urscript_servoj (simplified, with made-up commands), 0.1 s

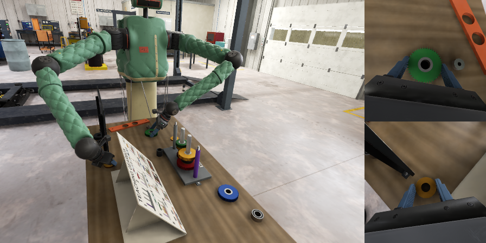R joints 74 47 -104 68 -59 83 -128, 776 -393 772, -49 38 -79, 62 78 -1, 51. L joints 85 23 -127 111 -95 19 -24, 544 -106 773, -16 -59 -79, -96 27 0, 79. Torso joints 752. Base. Camera 1626 -422 1395, -81 40 -43, 41 91 6
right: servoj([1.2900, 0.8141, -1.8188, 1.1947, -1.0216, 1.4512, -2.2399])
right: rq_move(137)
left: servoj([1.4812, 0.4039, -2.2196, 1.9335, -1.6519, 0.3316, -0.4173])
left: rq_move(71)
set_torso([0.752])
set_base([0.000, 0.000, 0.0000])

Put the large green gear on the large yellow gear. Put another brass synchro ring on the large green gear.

right: rq_move(164)
left: servoj([1.4939, 0.4092, -2.2132, 1.9463, -1.6420, 0.3399, -0.4161])
left: rq_move(100)
set_base([0.000, 0.000, 0.0003])
